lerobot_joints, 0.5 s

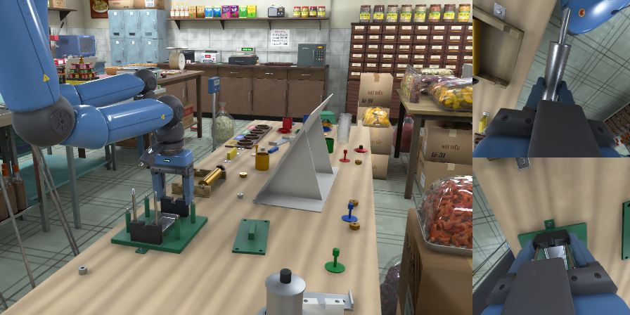R joints -45 7 84 1 -86 -15, 372 80 881, 4 6 -100, 86 -51 0, 71. L joints 30 -12 111 0 -98 -135, 323 359 920, 0 1 -100, -97 25 0, 31. Torso joints 829. Base. Camera 285 -912 1273, 23 93 -28, 97 -24 1
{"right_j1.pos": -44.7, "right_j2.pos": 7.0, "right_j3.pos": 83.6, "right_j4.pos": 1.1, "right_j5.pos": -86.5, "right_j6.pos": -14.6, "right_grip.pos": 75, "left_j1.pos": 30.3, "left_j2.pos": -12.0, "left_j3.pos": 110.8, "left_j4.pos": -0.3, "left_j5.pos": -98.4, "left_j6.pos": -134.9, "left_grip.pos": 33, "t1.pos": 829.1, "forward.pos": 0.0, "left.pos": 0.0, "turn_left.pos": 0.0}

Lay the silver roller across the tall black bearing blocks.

{"right_j1.pos": -44.8, "right_j2.pos": 6.9, "right_j3.pos": 83.8, "right_j4.pos": 1.1, "right_j5.pos": -86.5, "right_j6.pos": -14.7, "right_grip.pos": 88, "left_j1.pos": 30.2, "left_j2.pos": -12.0, "left_j3.pos": 111.2, "left_j4.pos": -0.3, "left_j5.pos": -98.7, "left_j6.pos": -134.9, "left_grip.pos": 0, "t1.pos": 829.2, "forward.pos": 0.0, "left.pos": -0.1, "turn_left.pos": 0.0}
